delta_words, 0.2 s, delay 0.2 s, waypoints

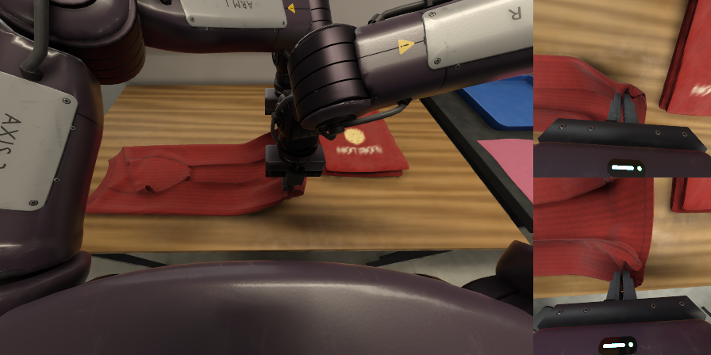R 52 375 215, 0 100 0, 100 0 1, 3. L 51 376 405, 0 100 -1, 100 0 0, 4. Base. Head 0 57. Camera 499, 0 84 54, 100 0 0

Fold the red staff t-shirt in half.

R up 35 away 1 cw 1 close 3 L up 35 open 2 B500500500 E496499
